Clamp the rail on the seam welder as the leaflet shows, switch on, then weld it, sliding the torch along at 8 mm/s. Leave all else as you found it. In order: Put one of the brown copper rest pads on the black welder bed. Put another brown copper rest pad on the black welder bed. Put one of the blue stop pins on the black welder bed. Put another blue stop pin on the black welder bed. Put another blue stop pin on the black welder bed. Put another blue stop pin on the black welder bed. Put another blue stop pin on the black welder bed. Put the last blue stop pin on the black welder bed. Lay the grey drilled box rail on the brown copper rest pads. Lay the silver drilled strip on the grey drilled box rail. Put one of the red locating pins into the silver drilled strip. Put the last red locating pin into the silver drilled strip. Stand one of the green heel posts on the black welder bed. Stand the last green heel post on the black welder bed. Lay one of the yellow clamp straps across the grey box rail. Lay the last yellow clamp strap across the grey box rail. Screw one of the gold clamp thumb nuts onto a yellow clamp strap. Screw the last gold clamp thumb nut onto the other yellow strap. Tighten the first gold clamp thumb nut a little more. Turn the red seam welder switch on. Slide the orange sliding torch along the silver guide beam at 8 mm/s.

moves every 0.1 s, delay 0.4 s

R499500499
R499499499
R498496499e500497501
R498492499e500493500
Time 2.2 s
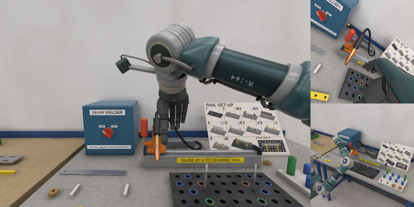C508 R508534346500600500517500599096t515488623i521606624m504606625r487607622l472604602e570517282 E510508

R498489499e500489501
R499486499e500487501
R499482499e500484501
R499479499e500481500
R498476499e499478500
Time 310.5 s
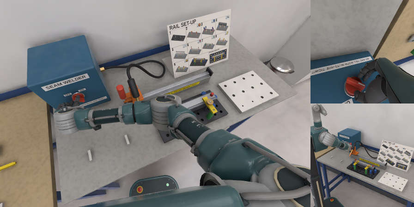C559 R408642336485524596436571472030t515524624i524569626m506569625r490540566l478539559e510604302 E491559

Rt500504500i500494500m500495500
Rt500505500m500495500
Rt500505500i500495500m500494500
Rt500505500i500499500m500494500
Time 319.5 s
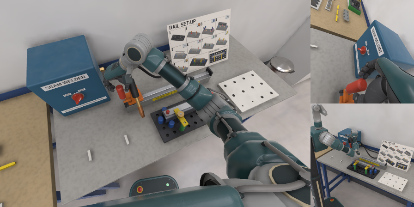C559 R462622339501600500401501512042t515518624i523575625m507576626r490540566l479539560e551609305 E491559

hold
Rt500505500i500495500m500495500
hold
Rt500505500i500495500m500494500
Rt500504500i500495500m500494500
Rt500504500i500495500m500494500
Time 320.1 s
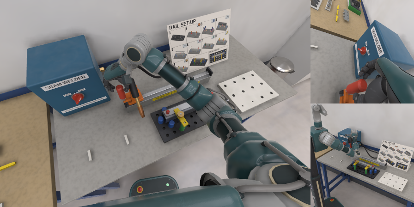C559 R462622339501600500401501512042t515518624i523575625m507575626r490540566l479539560e551609305 E491559

Rt500501500i500494500m500494500
Rt500499500i500494500m500497500
Ri500494500m500500499
Rt500503500i500499500m500498499
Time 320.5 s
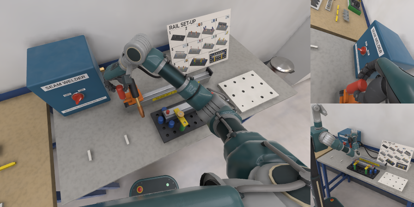C559 R462622339501600500401501512029t515524625i524568626m507567626r490540566l479539560e551609305 E491559

Rt501511498i499497499m499494498r500501499l500500499
Rt501517496i499494498m499491498r500500497l501500497
Ri499493497m500492497
Rt501516496i499492497m500491497r500500497l501501497
Rr500500497l501501497
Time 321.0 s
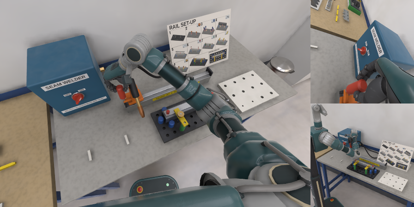C559 R462622339501600500401501512026t515523625i524562626m507565625r490540566l479539560e551609305 E491559

Rt501517496m499490497r500500497
Rr500500497l500500498
Rr500501497l500500498
Rt501518495m500490496l500500498
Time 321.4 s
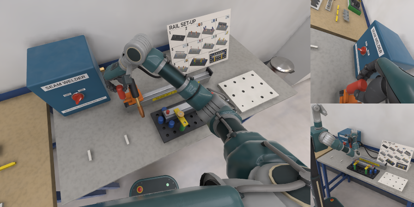C559 R462622339501600500401501512022t515526625i524561625m506564626r490540562l479540556e551609305 E491559

R500500500i498492498r500501498l500501498
R502500500t501519495
R504500501r499501499
R507500502t501521494i498490497m500488495l500501499
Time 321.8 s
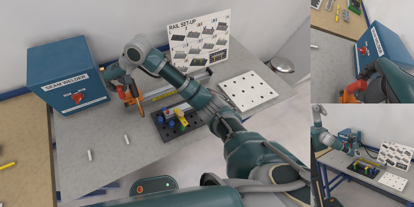C559 R462622339501600500401501511022t515526625i524561625m506564626r490541558l479540553e551609305 E491559

R509500504i498489496m500487495r500501499
R512500505t501519494r500502499
R513500506i498488496
R514500506
R515500506
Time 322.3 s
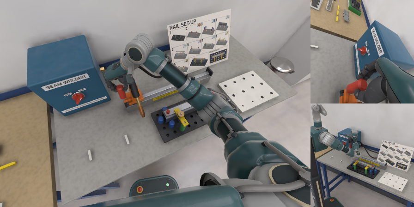C559 R463622339500600500401500511022t515527624i524563626m506565626r490542557l478541551e553609305 E491559

R515500506
R515500506
R515499506
R515499506
